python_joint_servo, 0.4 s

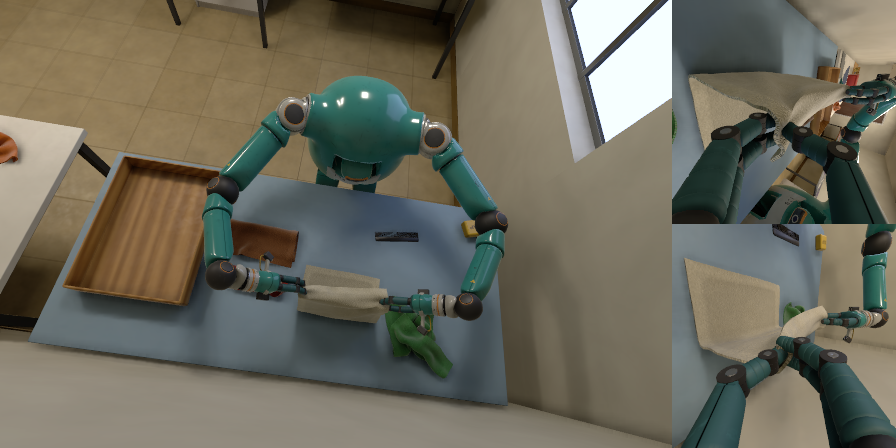R joints 86 52 -31 67 117 -88 -62, 599 -118 220, -8 82 -57, -6 57 82, 0, tips 0 -3 145, 12 0 145, -12 7 147. L joints 85 62 -46 73 -51 74 -67, 599 135 187, -1 -83 -56, -1 -56 83, 0, tips 0 5 142, 12 -8 145, -12 -8 145. Torso joints 414. Base. Camera 756 -87 1117, -38 5 -92, -12 99 10
right.servo_j([1.498, 0.904, -0.535, 1.167, 2.035, -1.543, -1.089])
right.gripper.move(0.000)
right.move_thumb(0.000, -0.003, 0.145)
right.move_index(0.012, 0.000, 0.145)
right.move_middle(-0.012, 0.007, 0.147)
left.servo_j([1.490, 1.074, -0.804, 1.273, -0.896, 1.296, -1.161])
left.gripper.move(0.000)
left.move_thumb(0.000, 0.005, 0.142)
left.move_index(0.012, -0.008, 0.145)
left.move_middle(-0.012, -0.008, 0.145)
torso.move(0.414)
base.move(0.000, 0.000, 0.000)

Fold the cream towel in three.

right.servo_j([1.497, 0.902, -0.536, 1.163, 2.029, -1.533, -1.086])
right.move_thumb(0.000, 0.022, 0.129)
right.move_index(0.012, -0.016, 0.136)
right.move_middle(-0.012, -0.016, 0.135)
left.servo_j([1.491, 1.072, -0.808, 1.270, -0.905, 1.285, -1.154])
left.move_thumb(0.000, -0.012, 0.132)
left.move_index(0.012, 0.008, 0.137)
left.move_middle(-0.012, 0.009, 0.137)
